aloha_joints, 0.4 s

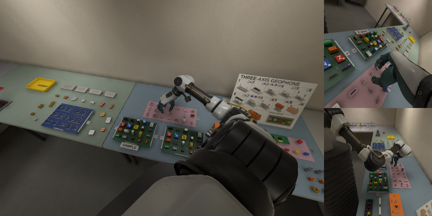R joints 2 50 93 85 -75 -59, 394 -394 101, -2 5 -100, 52 86 3, 32, tips 15 23 125, 24 70 126, 6 70 125, -10 41 64, -22 39 58. Torso joints 445. Base. Head -41 52. Camera 47 -56 737, 47 -41 -79, -66 -75 0
[0.041, 0.880, 1.627, 1.478, -1.312, -1.026, 0.33, 0.015, 0.023, 0.125, 0.024, 0.070, 0.126, 0.006, 0.070, 0.125, -0.010, 0.041, 0.064, -0.022, 0.039, 0.058, 0.445, 0.000, 0.000, 0.000, -0.720, 0.900]

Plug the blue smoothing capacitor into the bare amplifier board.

[0.221, 0.745, 1.319, 1.223, -1.110, -0.623, 0.33, 0.015, 0.024, 0.125, 0.024, 0.070, 0.126, 0.007, 0.071, 0.125, -0.010, 0.040, 0.066, -0.021, 0.039, 0.058, 0.445, 0.000, 0.000, 0.000, -0.720, 0.900]
